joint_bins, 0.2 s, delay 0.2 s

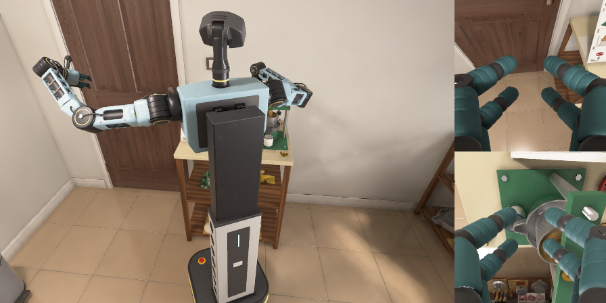R joints 46 60 -37 99 -110 105 -127, 475 -354 256, 1 -1 -100, 90 -43 1, 26, tips 19 -20 131, 19 22 131, -19 22 131, -19 -21 131. L joints 50 68 -4 64 -83 87 -136, 550 535 476, 70 -44 -56, -53 -85 0, 25, tips 19 20 131, 19 -21 131, -19 -21 131, -19 20 131. Torso joints 848. Base. Camera -848 289 907, 78 -27 -56, -33 -94 0

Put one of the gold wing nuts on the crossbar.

128 106 113 123 113 122 143 34 128 128 128 128 128 128 128 129 129 128 127 129 128 128 128 128 128 128 128 56 128 128 128 128 128 128 128 128 128 128 128 128 128 128 128 128
